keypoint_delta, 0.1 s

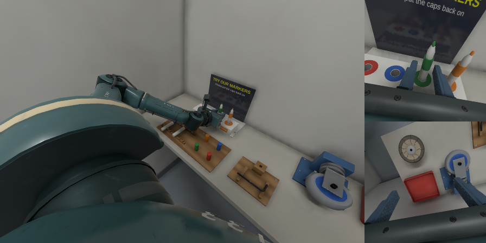R 501 213 56, 0 100 0, -62 0 78, 110. L 184 414 530, 67 34 66, 70 0 -71, 32. Base. Head 51 41. Camera 479, 0 66 75, 100 0 0

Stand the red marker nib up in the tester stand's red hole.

L499498499500502500500502500 B500500500
